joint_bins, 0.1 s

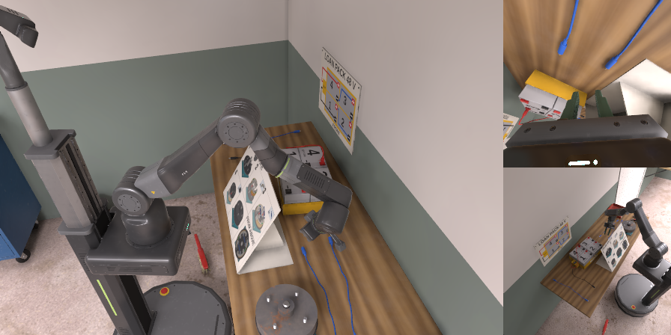R joints 5 60 63 35 78 24, 607 27 91, -22 58 -78, -72 -64 -27, 30. Torso joints 523. Base. Camera 525 -834 1013, -9 79 -61, 100 7 -6

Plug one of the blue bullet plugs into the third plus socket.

132 132 125 128 135 140 70 128 128 128 128
